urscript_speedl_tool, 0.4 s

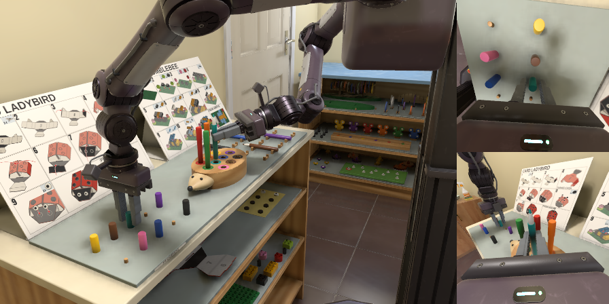R -42 335 982, -94 23 -27, -27 0 96, 13. L -230 435 740, 0 100 0, -87 0 49, 28. Base. Camera 468, -1 36 93, 100 3 0

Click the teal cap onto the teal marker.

speedl(in_tool([-0.039, -0.001, 0.010, 0.00, 0.01, 0.00]), a=5) # right
rq_move(255) # right
speedl(in_tool([0.000, 0.000, 0.000, 0.00, 0.00, 0.00]), a=5) # left
rq_move(255) # left
set_base([0.000, 0.000, 0.000])
